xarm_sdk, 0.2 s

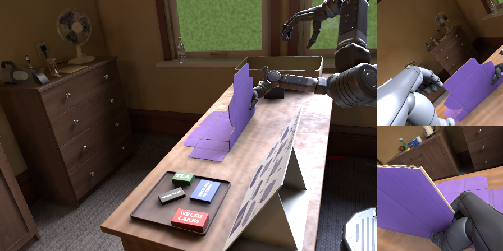R 733 -24 849, -11 88 -46, 99 7 -12, 0, tips 15 29 123, 20 40 122, 5 42 122, -11 46 119, -27 49 109. L 477 169 1208, 34 -7 -94, -92 19 -35, 62, tips 15 -9 124, 21 -86 125, 4 -85 125, -12 -86 122, -27 -88 109. Base. Camera 301 1291 1446, 46 -78 -43, -88 -45 -12
right.set_servo_cartesian([733.2, -23.9, 849.0, -165.3, -61.7, 80.8])
right.set_gripper_position(0)
right.move_thumb(15.2, 28.9, 123.5)
right.move_index(20.0, 40.0, 121.5)
right.move_middle(4.8, 42.4, 121.6)
right.move_ring(-11.3, 46.0, 119.4)
right.move_little(-27.1, 49.2, 109.4)
left.set_servo_cartesian([476.7, 168.7, 1208.5, -159.7, 0.0, -101.9])
left.set_gripper_position(549)
left.move_thumb(15.3, -8.6, 123.9)
left.move_index(21.4, -85.7, 125.4)
left.move_middle(3.9, -85.5, 125.4)
left.move_ring(-12.4, -86.1, 121.6)
left.move_little(-27.4, -88.4, 108.8)
base.move(0.0, 0.0, 0.0)

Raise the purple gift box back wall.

right.set_servo_cartesian([732.4, -25.3, 849.5, -165.0, -61.6, 80.5])
right.move_thumb(16.3, 58.9, 111.5)
right.move_index(18.1, 23.7, 111.0)
right.move_middle(5.3, 33.5, 115.7)
right.move_little(-27.3, 49.3, 109.4)
left.set_servo_cartesian([476.6, 167.7, 1208.5, -159.7, 0.1, -101.9])
left.move_thumb(15.4, -8.4, 123.9)
left.move_middle(4.4, -86.0, 125.0)
left.move_ring(-12.4, -86.3, 121.7)
left.move_little(-27.3, -88.4, 108.9)
base.move(25.4, 15.5, 0.1)
